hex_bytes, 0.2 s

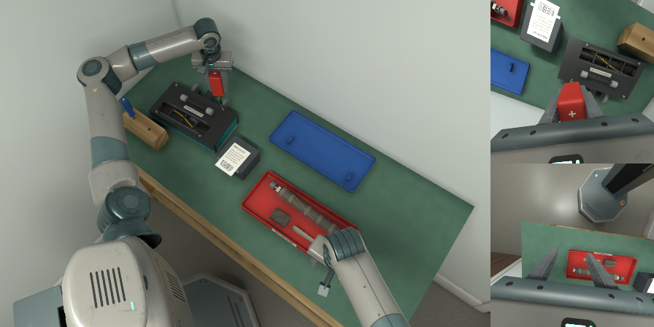R 148 1035 186, 0 100 0, -79 0 62, 72. L -172 1089 843, 0 100 0, -99 0 11, 42. Base. Camera 1297, -6 89 44, 100 7 0

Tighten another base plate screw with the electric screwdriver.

8008008008008008006F3809804841800800800C0F800800800
